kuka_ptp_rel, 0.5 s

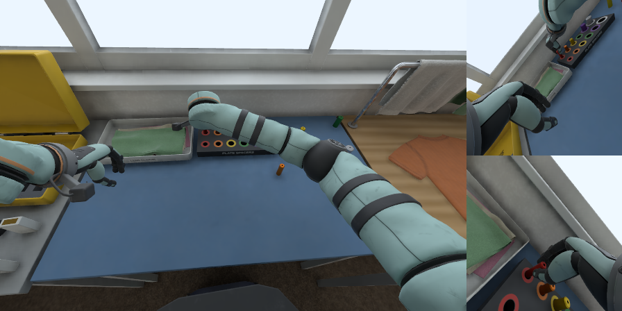R joints 81 22 -55 76 50 -93 93, 670 12 69, 17 0 -99, 99 0 17, 8, tips 13 30 104, 18 51 105, 3 48 105. L joints 52 71 -22 143 95 -111 97, 441 207 148, 0 0 -100, -98 17 0, 20, tips 13 -23 105, 18 -55 105, 3 -56 105. Torso joints 149. Base. Head -8 38. Camera 210 -11 490, 60 -11 -79, -14 -99 4

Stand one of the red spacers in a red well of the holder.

R: PTP_REL {A1 -1.24, A2 -0.44, A3 -0.89, A4 -1.00, A5 -2.05, A6 2.23, A7 -0.22}
R: GRIP(0.0)
L: GRIP(20.4)
